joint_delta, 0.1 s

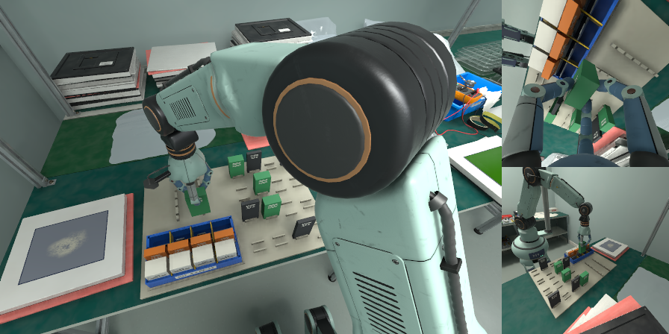R joints -29 21 92 -4 60 30, 424 242 935, -5 0 -100, 100 1 -5, 33, tips 0 -27 147, 19 13 145, -19 13 145. Torso joints 191. Base. Camera 52 190 1437, 63 -17 -75, -26 -96 0

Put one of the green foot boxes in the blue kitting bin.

R439532462497508562485t500508497i497494498m504495498 B500500500
